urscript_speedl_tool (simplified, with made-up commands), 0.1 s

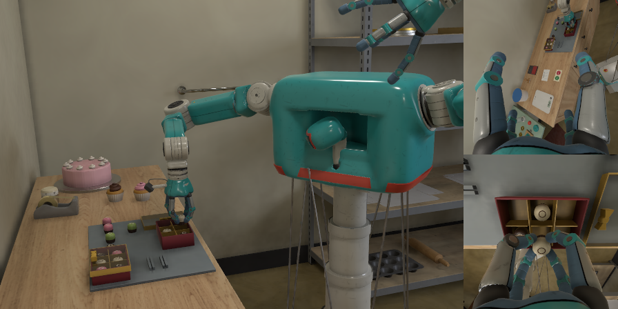R -172 526 1412, 0 100 1, 48 -1 88, 24, tips 0 -17 124, 19 0 123, 0 20 123, -19 0 123. L 236 22 878, -75 58 32, 39 -1 92, 126, tips 0 73 123, 73 0 123, 0 -73 123, -73 0 123. Base. Camera 601, -1 23 97, 100 3 0

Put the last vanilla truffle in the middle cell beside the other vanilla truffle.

right: speedl(in_tool([0.000, 0.000, 0.000, 0.00, 0.00, 0.00]), a=5)
right: rq_move(237)
right: set_thumb([0.000, 0.000, 0.000])
right: set_index([0.000, 0.000, 0.000])
right: set_middle([0.000, 0.000, 0.000])
right: set_ring([0.000, 0.000, 0.000])
left: speedl(in_tool([0.000, 0.000, 0.000, 0.00, 0.00, 0.00]), a=5)
left: rq_move(0)
left: set_thumb([0.000, 0.000, 0.000])
left: set_index([0.000, 0.000, 0.000])
left: set_middle([0.000, 0.000, 0.000])
left: set_ring([0.000, 0.000, 0.000])
set_base([0.000, 0.000, 0.00])
